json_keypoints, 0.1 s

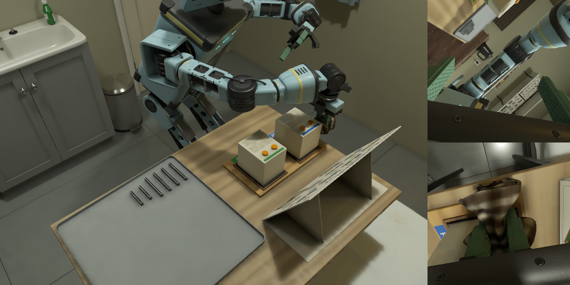R 635 -102 104, 0 0 -100, 94 -35 0, 19. L 418 91 255, -4 -98 -20, 55 -19 81, 110. Base. Camera 840 -1192 1029, -38 61 -69, 86 50 -4
{"right": {"points": [634.8, -102.0, 224.2, 616.7, -95.0, 104.2, 653.4, -108.9, 104.3]}, "left": {"points": [422.2, 208.3, 279.4, 453.5, 78.6, 307.9, 381.8, 103.1, 202.3]}, "base": [0.0, 0.0, 0.000]}

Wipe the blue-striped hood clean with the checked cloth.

{"right": {"points": [587.0, -84.3, 227.7, 572.8, -78.9, 107.7, 601.5, -89.9, 107.7]}, "left": {"points": [421.4, 207.8, 279.7, 452.7, 78.1, 308.3, 381.0, 102.7, 202.7]}, "base": [0.0, 0.1, 0.000]}
